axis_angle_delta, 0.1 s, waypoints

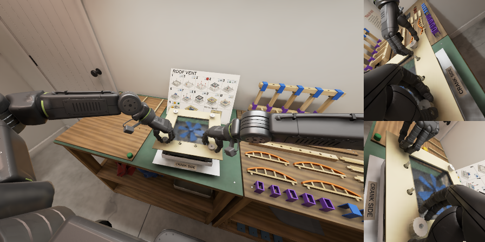R 434 -15 146, 1 0 -100, 58 82 0, 38, tips 13 14 104, 20 66 106, 5 63 105, -8 34 56, -18 33 50. L 412 170 147, 0 -1 -100, -26 97 -1, 11, tips 15 -27 103, 19 -47 103, 7 -54 105, -8 -36 47, -18 -35 43. Base. Camera 128 22 542, 71 19 -68, 26 -97 0

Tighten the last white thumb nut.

right position: 0.0 -0.2 -1.5; rotation: -0.86 0.51 -0.01 1.6; gripper: 4.2; thumb: 0.1 -0.3 0.0; index: 0.1 0.2 0.1; middle: 0.0 0.0 0.0; ring: 0.0 0.0 0.0; little: 0.0 0.0 0.0
left position: 0.4 0.0 0.0; rotation: 0.14 0.07 -0.99 0.5; gripper: 0.1; thumb: -0.9 -2.7 -1.4; index: -0.1 0.8 -0.3; middle: -0.2 1.8 -0.9; ring: 0.0 0.1 0.1; little: 0.0 0.0 0.0
base: 0.0 0.0 0.0
